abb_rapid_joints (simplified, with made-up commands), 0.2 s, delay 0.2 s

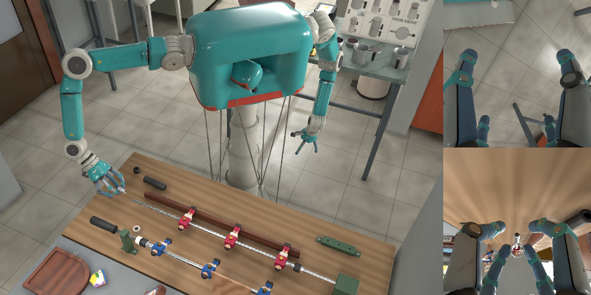R joints -12 99 -55 89 13 39 -8, 229 -571 894, 46 48 -75, -19 87 44, 37, tips 0 -30 123, 30 0 123, 0 21 124, -21 0 124. L joints -27 35 -44 77 -154 50 -116, -69 358 588, -33 0 -94, -75 -61 27, 126, tips 0 73 123, 73 0 123, 0 -73 123, -73 0 123. Torso joints 569. Base. Camera 1241 -458 2032, -68 19 -70, 29 96 -1
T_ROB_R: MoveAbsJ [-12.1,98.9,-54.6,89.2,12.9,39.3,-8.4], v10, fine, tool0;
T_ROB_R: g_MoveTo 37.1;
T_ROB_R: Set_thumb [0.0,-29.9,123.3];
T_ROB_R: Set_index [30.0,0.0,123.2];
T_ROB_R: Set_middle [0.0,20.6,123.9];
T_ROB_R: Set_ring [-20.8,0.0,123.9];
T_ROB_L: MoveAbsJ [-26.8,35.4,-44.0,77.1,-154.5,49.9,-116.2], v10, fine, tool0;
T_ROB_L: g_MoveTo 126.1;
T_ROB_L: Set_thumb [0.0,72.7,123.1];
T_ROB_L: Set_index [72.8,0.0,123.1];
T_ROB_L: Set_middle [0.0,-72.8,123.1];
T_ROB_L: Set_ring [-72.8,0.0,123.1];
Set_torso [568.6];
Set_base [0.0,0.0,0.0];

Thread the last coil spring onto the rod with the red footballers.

T_ROB_R: MoveAbsJ [-11.6,97.9,-55.2,87.3,12.0,41.0,-7.0], v40, fine, tool0;
T_ROB_R: g_MoveTo 22.2;
T_ROB_R: Set_thumb [0.0,-30.1,123.3];
T_ROB_R: Set_index [29.2,0.0,122.6];
T_ROB_R: Set_middle [0.0,13.1,121.1];
T_ROB_R: Set_ring [-13.5,0.0,121.2];
Set_base [-0.1,0.0,0.0];
